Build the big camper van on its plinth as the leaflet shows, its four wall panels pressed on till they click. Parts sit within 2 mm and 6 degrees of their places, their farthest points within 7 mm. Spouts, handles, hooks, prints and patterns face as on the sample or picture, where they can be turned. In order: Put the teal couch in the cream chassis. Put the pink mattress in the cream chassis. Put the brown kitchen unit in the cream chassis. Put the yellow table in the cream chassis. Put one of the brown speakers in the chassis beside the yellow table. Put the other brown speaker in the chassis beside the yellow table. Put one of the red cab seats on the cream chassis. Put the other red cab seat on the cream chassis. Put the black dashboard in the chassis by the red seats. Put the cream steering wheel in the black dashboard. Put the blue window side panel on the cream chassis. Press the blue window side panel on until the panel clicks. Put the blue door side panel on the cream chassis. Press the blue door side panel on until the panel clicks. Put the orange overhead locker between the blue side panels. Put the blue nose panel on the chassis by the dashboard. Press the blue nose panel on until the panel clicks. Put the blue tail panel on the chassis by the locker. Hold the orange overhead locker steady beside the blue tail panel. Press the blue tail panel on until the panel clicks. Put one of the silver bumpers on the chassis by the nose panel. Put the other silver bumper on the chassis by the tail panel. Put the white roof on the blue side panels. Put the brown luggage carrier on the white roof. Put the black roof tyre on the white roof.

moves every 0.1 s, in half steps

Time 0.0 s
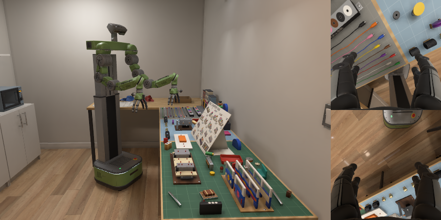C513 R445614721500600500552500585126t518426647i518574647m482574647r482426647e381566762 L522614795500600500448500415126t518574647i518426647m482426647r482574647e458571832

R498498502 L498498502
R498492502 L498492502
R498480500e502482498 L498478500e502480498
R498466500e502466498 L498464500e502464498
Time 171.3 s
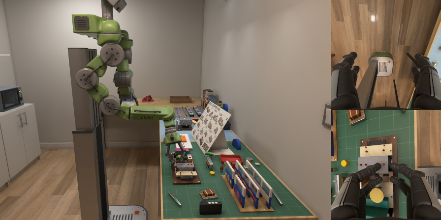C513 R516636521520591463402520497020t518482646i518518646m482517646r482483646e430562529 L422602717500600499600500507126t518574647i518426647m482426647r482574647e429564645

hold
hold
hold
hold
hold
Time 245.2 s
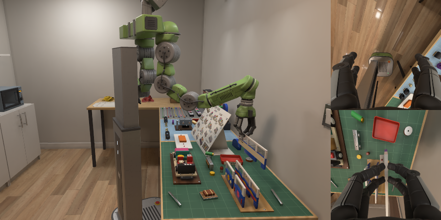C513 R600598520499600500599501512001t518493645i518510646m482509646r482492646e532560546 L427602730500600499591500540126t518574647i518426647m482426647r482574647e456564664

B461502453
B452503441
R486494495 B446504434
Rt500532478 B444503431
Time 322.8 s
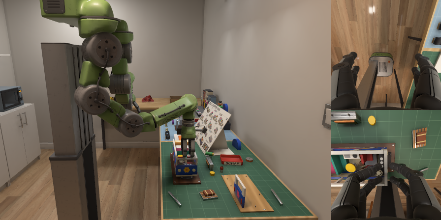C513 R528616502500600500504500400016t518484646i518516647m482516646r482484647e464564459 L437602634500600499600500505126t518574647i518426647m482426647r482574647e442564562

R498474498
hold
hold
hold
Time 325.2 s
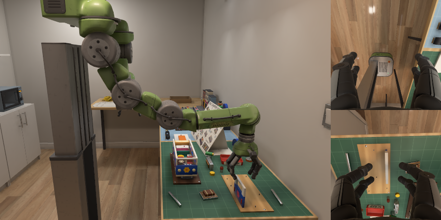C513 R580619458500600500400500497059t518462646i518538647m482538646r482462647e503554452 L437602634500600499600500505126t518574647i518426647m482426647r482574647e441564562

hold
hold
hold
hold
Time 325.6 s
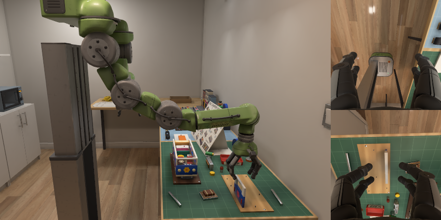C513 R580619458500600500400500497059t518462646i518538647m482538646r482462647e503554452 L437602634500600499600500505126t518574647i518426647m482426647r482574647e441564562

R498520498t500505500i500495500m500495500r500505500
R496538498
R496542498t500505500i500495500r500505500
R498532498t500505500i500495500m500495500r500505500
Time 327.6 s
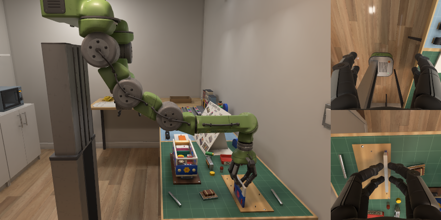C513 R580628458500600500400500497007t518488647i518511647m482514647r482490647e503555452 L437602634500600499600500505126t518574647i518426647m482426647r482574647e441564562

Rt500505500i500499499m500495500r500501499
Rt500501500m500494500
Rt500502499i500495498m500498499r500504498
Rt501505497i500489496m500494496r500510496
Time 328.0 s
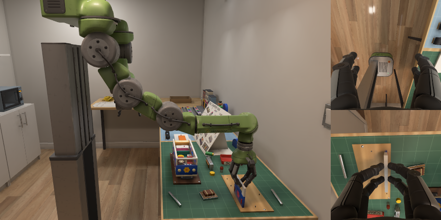C513 R580628458500600500400500497005t518490647i518511647m482511647r482490647e503555452 L437602634500600499600500505126t518574647i518426647m482426647r482574647e441564562

Rt501509496i500485494m500490495r500516494
Rt500510495i500484493m500487494r500516493
Rt500509496r500515494
Ri500485494
R498494498
R498488498
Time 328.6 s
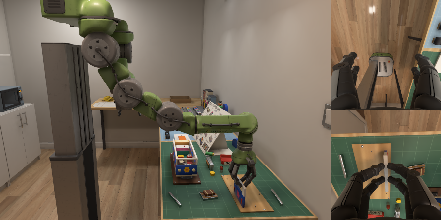C513 R580628458500600500400500497003t518491646i518510647m482511646r482492647e503555452 L437602634500600499600500505126t518574647i518426647m482426647r482574647e441564562

R498470498
R498446500500504500500
R498420500500510500500
R498396498500516500500
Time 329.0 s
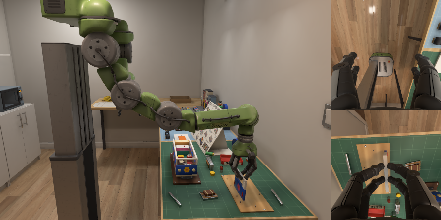C513 R580617458501600500400501500003t518491646i518510647m482511646r482492647e502554452 L437602634500600499600500505126t518574647i518426647m482426647r482574647e441564562

R496380500500522502500
R494376504500526502500
R485388525500526502500
R469412556500528502500
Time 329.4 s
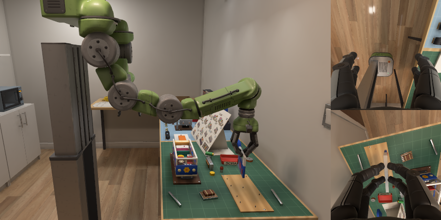C513 R579592461501600500402501518003t518491646i518510647m482511646r482492647e503547453 L437601634500600499600500505126t518574647i518426647m482426647r482574647e441564562

R455442585500530502500
R446470601500532502500
R442492608500534502500
R441498610500536502500
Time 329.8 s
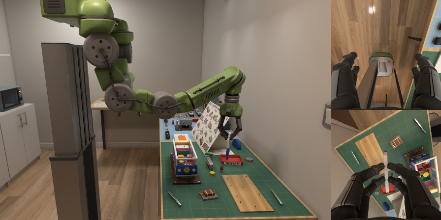C513 R568584481501600500409501540003t518491646i518510647m482511646r482492647e497547462 L437602634500600499600500505126t518574647i518426647m482426647r482574647e441564562

R442500608500536502500
R442500608502536502500
R442500608502536500500
R442498606502536500500
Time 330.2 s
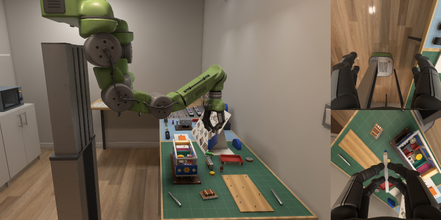C513 R556585505500600500423501564003t518491646i518510647m482511646r482492647e492550472 L437602634500600499600500505126t518574647i518426647m482426647r482574647e442564562

R442498606502536500500
R442498606500536502500
R442498606500534502500
R442498606502534500500
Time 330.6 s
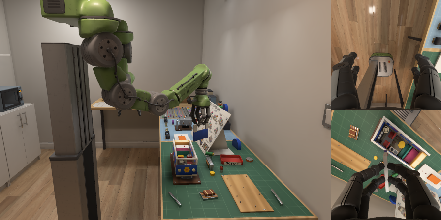C513 R544584528500600499442501582003t518491646i518510647m482511646r482492647e488549483 L437602634500600499600500505126t518574647i518426647m482426647r482574647e442564562

R442498604502536500500
R442498604502534500500
R442500606502532500500
R442504604502532500500
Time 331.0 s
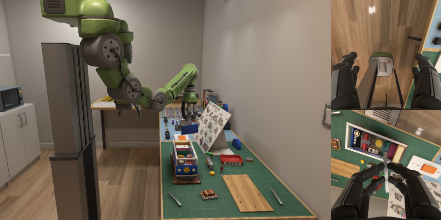C513 R532585552500600499465501594003t518491646i518510647m482511646r482492647e486549496 L437602634500600499600500505126t518574647i518426647m482426647r482574647e442564561

R448524595502530500500
R457556579502528500500
R471586552504526500500
R485606523504524498500
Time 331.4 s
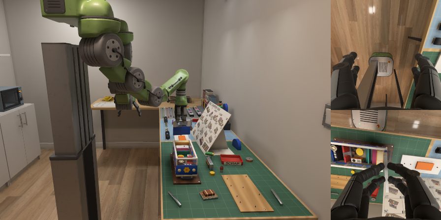C513 R523596569499600498485502599003t518491646i518510647m482511646r482492647e482546505 L437602634500600499600500505126t518574647i518426647m482426647r482574647e442564561

R496608502504520498500
R500592494504514500500
R502566494504508500500
R502540496
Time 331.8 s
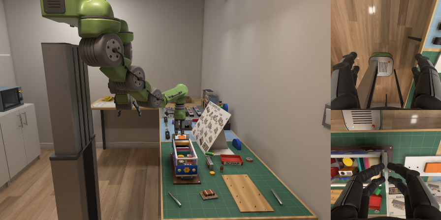C513 R522616570500600499496501600003t518491646i518510647m482511646r482492647e481548505 L437601634500600499600500505126t518574647i518426647m482426647r482574647e442564561

R502520498
hold
hold
hold
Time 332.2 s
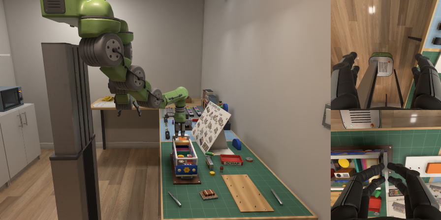C513 R522618570500600500496500600003t518491646i518510647m482511646r482492647e482548505 L437602634500600499600500505126t518574647i518426647m482426647r482574647e442564561

hold
R498498496
R498498496
hold
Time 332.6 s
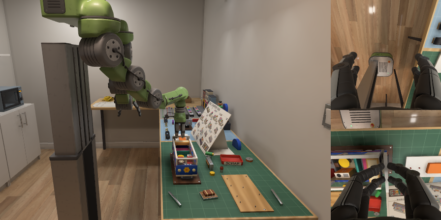C513 R522618570500600500496500600003t518491646i518510647m482511646r482492647e481548504 L437602634500600499600500505126t518574647i518426647m482426647r482574647e442564561

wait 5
Rt499509496i501485494m501487495r501514494
R500498492500502500500i501485494m501487495r501514494
R499500482500506498500i501485494m501487495r501514494
R499504480500506498500i501485493m501486494r501514493
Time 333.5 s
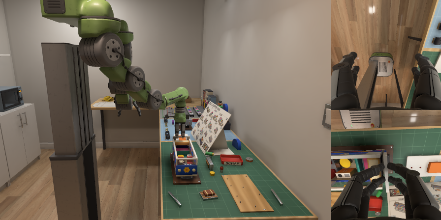C513 R523618569500600500498500600003t518491646i518510647m482512646r482492647e481550503 L437602634500600499600500505126t518574647i518426647m482426647r482574647e442564561

R499506486i501485494m501486494r501513494
R498506494502502500500i501485494m501486494r501513494
R498510496i501485493m501486494r501513494
R498508496i501485493m501486494r501513494
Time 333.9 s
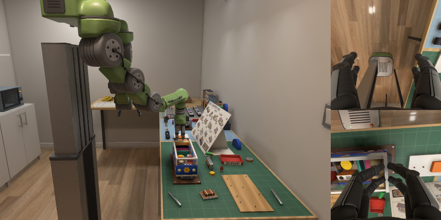C513 R523621567500600501500499600003t518491646i518510647m482512646r482492647e481552501 L437602634500600499600500505126t518574647i518426647m482426647r482574647e442564561

hold
R498502496
hold
hold
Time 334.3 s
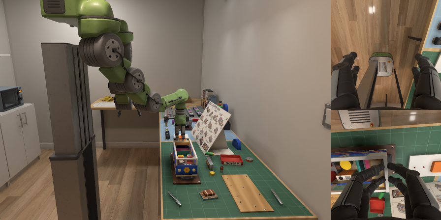C513 R523621567501600501500499600003t518491646i518510647m482512646r482492647e481552501 L437602634500600499600500505126t518574647i518426647m482426647r482574647e442564561

Rt500505498i501492497m501492497r501507497
Rt500501500i500499500m500499500r500501500
Rt500499500i500501500m500501500r500499500
Rt500498500i500501500m500501500r500498500
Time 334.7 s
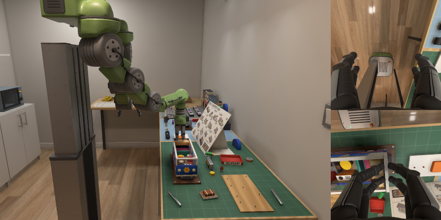C513 R523621567501600501500499600006t518490646i518512648m482513647r482492647e481552502 L437602634500600499600500505126t518574647i518426647m482426647r482574647e442564561

Rt500497500i500501499m500501499r500497500
Rt500497500i500502499m500502499r500497500
Rt500495500i500503499m500503499r500495500
Rt500495501i500503500m500503500r500495501
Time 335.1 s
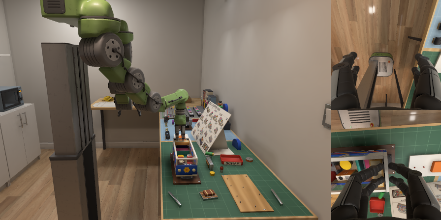C513 R523621567501600501500499600010t518488646i518514647m482515646r482490646e481552501 L437602634500600499600500505126t518574647i518426647m482426647r482574647e442564561

Rt500495501i500502500m500500501r500495501
Rt500496501m500499500r500495501
R498494498t500496501
R498482498498500500500m500499500
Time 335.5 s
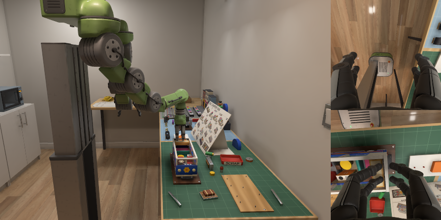C513 R523621567500600501500499600016t518484646i518516647m482516646r482485647e481552502 L437602634500600499600500505126t518574647i518426647m482426647r482574647e442564561

R502476498t500500501r500498500
R510480497t500502500r500499500
R512490495t501502500r500501500
R508496498r500501500
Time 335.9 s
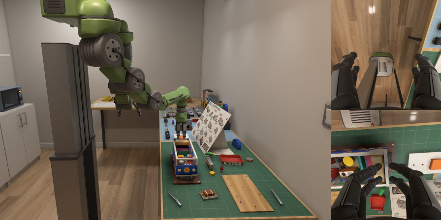C513 R525617567500600500500500600015t518484647i518516647m482515647r482484647e482550502 L437602634500600499600500505126t518574647i518426647m482426647r482574647e442564561

R502498498
hold
hold
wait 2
R496498498
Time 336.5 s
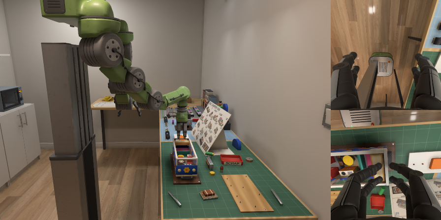C513 R525617567500600500500500600015t519485647i518516647m482515647r482484647e482550502 L437602634500600499600500505126t518574647i518426647m482426647r482574647e442564561

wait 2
R498498498
hold
Rt500503500i500498500m500498500r500502500
R498500498500500502500t500505500i500495500m500495500r500505500
R500502498t500505500m500495500r500505500
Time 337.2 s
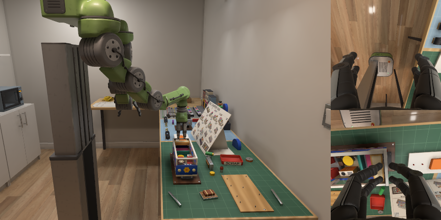C513 R525617567500600500500500600011t519487647i518514647m482514647r482486647e482549503 L437602634500600499600500505126t518574647i518426647m482426647r482574647e442564561

R500502498t500505500i500495500m500495500r500505500
R498502498t500505500i500495500m500495500r500505500
R498502498t500505500i500495500m500495500r500505500
R498504496t500504500i500495500m500495500r500505500
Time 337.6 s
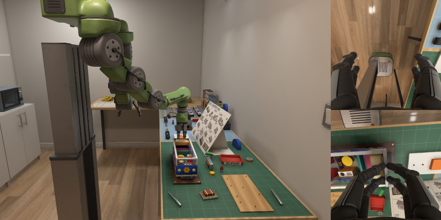C513 R525618567499600500500500600000t519493647i518508647m482508647r482492647e483549503 L437602634500600499600500505126t518574647i518426647m482426647r482574647e442564561

R498504496t500508496i500488495m500488495r500512495
R498504496t500521488i500471482m500471482r500529482
Rt500524485i500467478m500467478r500532478
Rt500533475i500455461m500454460r500545461
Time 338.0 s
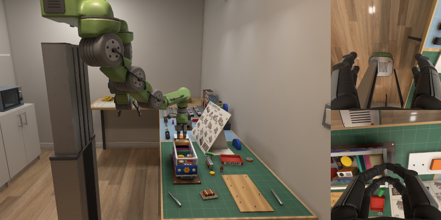C513 R525619567500600500500500600000t519497646i518506646m482506647r482495646e483549503 L437602634500600499600500505126t518574647i518426647m482426647r482574647e442564561

Rt500534474i500454459m500453457r500546458
R498502496500500500500
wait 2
R496508496
R496514496
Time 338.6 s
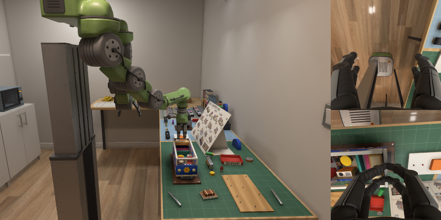C513 R525619568500600500499500600000t519497645i518506646m482506647r482495646e483549503 L437602634500600499600500505126t518574647i518426647m482426647r482574647e442564561

R496522494
R498528494
R498530494
R498534494
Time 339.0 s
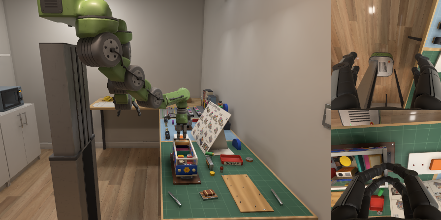C513 R525619567501600501500499600000t519497646i518506646m482506647r482494646e483547504 L436601633500600500600500505126t518574647i518426647m482426647r482574647e442564562

R498536494
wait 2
R498528494
R498520494
R498510494
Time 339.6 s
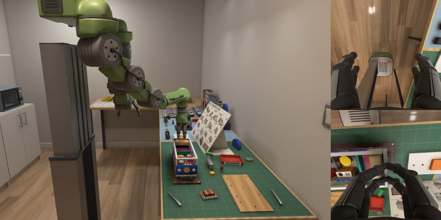C513 R525619568501600501499499600000t519496646i518506646m482506647r482494646e483548504 L436601633500600499600500505126t518574647i518426647m482426647r482574647e442564562

R498502494
R498498496
R498496496
hold
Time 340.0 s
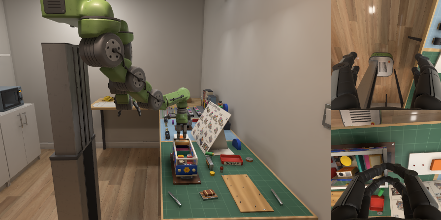C513 R525619567500600500499500600000t519497646i518506646m482506647r482494646e482549503 L437602634500600499600500505126t518574647i518426647m482426647r482574647e442564562

hold
hold
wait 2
R498496496
R498494494
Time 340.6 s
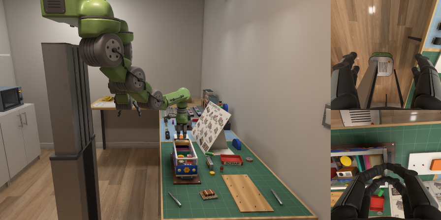C513 R525619567500600500499500600000t519497646i518506646m482506647r482495646e482549503 L437602634500600499600500505126t518574647i518426647m482426647r482574647e442564561

hold
hold
hold
R498494496t500533475m500453458r500546459
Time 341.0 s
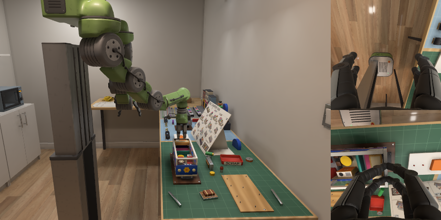C513 R525619567500600500499500600000t519497646i518506646m482506647r482495646e482550502 L437602634500600499600500505126t518574647i518426647m482426647r482574647e442564561

Rt500524483i500463472m500463471r500536472
Rt500504495i500487492m500487491r500512491
Rt500489501i500507500m500507500r500492500
R498494496500500500500t500488502i500510501m500510500r500489500
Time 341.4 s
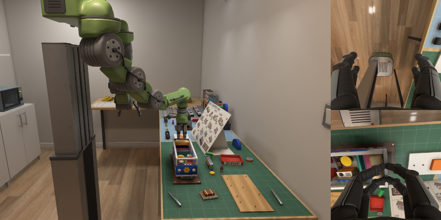C513 R525619567500600500500500600001t519491645i518507645m482508645r482492645e482549503 L437602634500600499600500505126t518574647i518426647m482426647r482574647e442564561

Rm500510501
Ri500506501m500506501
R498496498
R498484498
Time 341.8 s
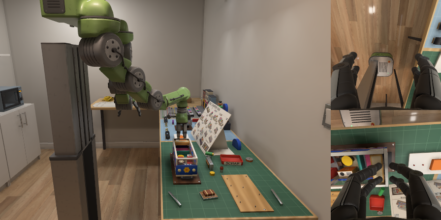C513 R525618567500600500499500600015t519484647i518516647m482516647r482484646e482549503 L437602634500600499600500505126t518574647i518426647m482426647r482574647e442564561

R500472498
R498470498
R498474498
R496484498
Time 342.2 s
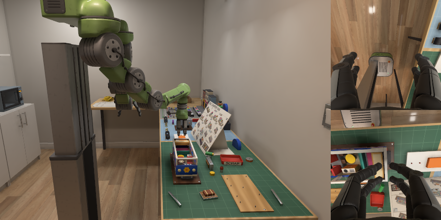C513 R525612567500600500499500600015t519484647i518516647m482516647r482484646e482549502 L437602634500600499600500505126t518574647i518426647m482426647r482574647e442564561

hold
hold
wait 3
R500500496
hold
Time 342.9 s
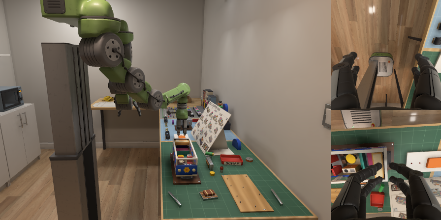C513 R525612567500600500499500600015t519484647i518516647m482516647r482484646e482549503 L437602634500600499600500505126t518574647i518426647m482426647r482574647e442564561

R498500498
hold
hold
R495490484t500497500i500503500m500502500r500498500
R492484464500498500500t500492500i500508500m500508500r500492500
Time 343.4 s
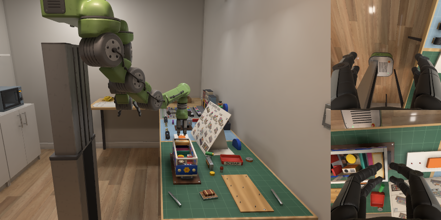C513 R525612566500600500499500600016t519484647i518516647m482516647r482483646e482550502 L437602634500600499600500505126t518574647i518426647m482426647r482574647e442564561

R486488431500494500500t500487500i500513500m500513500r500487500
R482494401500492500500t500484500i500517500m500517500r500483500
R479498381500490500500t500483500i500518500m500518500r500482500
R477498377498490500500t500483500i500519500m500519500r500482500
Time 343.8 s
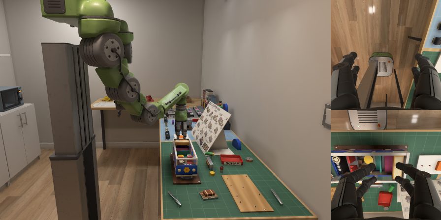C513 R522610548500600501494499600051t519466647i518533647m482533647r482467646e476564487 L437602634500600499600500505126t518574647i518426647m482426647r482574647e442564561

R477500379498488502500t500482500i500519500m500519500r500482500
R477502379498486502500t500482500i500519500m500519500r500481500
R479502379498486500500t500482500i500518500m500518500r500481500
R479502379496486500500t500483499i500518499m500518499r500481499
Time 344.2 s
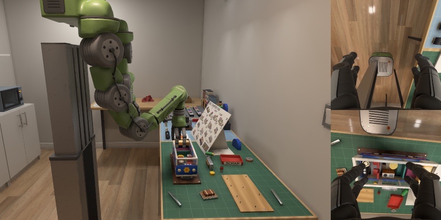C513 R517610522500600501485499599097t519443647i518556647m482556647r482444647e467574469 L437602634500600499600500505126t518574647i518426647m482426647r482574647e442564562

R479500379496486500500t500482499i500517499m500517499r500483499
R479500379498486500500t500488499
R477502377498486502500i500506500r500494500
R477502377498484502500t499500500
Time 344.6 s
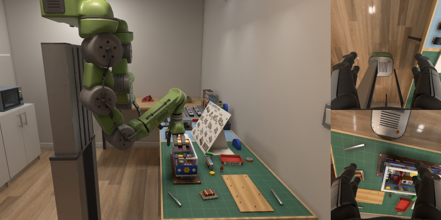C513 R513610496500600501475499597126t519425646i518573646m482573646r482427646e455576454 L437602634500600499600500505126t518574647i518426647m482426647r482574647e442564562

R479502379498484500500t500501500
R479504379496486500500
R479516383496488500500
R481536391498488500500
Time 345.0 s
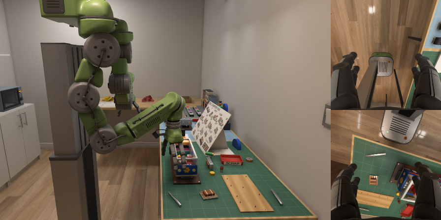C513 R508611471500600501465499593126t519426646i518574647m482573646r482426646e441575446 L437602634500600499600500505126t518574647i518426647m482426647r482574647e442564562

R487570419498488500500
R491598450498488500500
R497602476498490500500
R500592492498494498500
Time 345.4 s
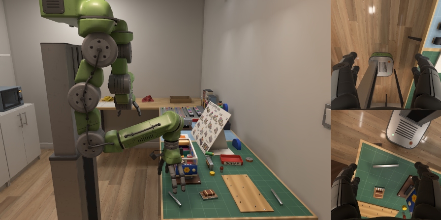C513 R506629459499600501457499590126t519426646i518574647m482573646r482426646e432578445 L437601634500600499600500505126t518574647i518426647m482426647r482574647e442564562

R500568498
R500542500500498498500
R500520500
hold
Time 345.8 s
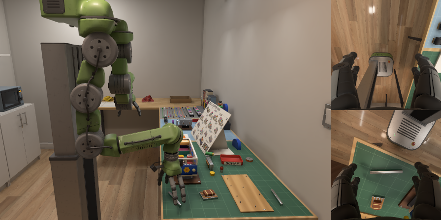C513 R506639459500600500455500589126t519426646i518574647m482573646r482426646e431579445 L437602634500600499600500505126t518574647i518426647m482426647r482574647e442564562

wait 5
R500500500
hold
hold
hold
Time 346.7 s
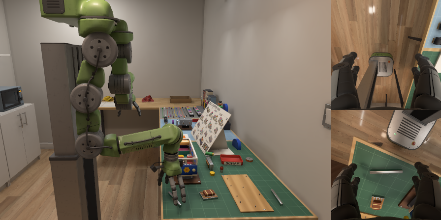C513 R506639459500600500455500589126t519426646i518574647m482573646r482426646e431579445 L437602634500600499600500505126t518574647i518426647m482426647r482574647e442564562

R498510500
R498522500
R498534500
R500540500
